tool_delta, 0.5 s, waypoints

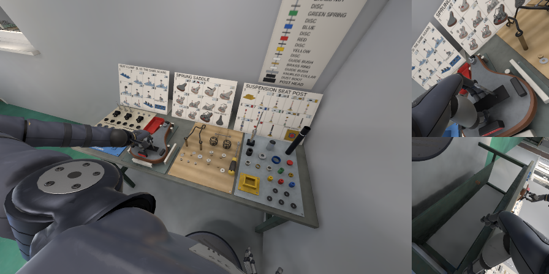R 233 744 -11, 52 30 80, -86 22 47, 96, tips 15 -12 123, 21 106 124, 4 106 125, -13 107 122, -28 104 102. L -312 581 447, -8 99 6, -25 4 -97, 24, tips 15 -26 124, 24 -64 126, 6 -66 125, -10 -42 56, -22 -42 51. Head 32 49. Camera 1447, 0 75 66, 100 0 0

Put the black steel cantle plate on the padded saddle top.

R500500500t500500500r500500500 L502501520500500500485t501488497i499507498m500505498r500500500l500500500
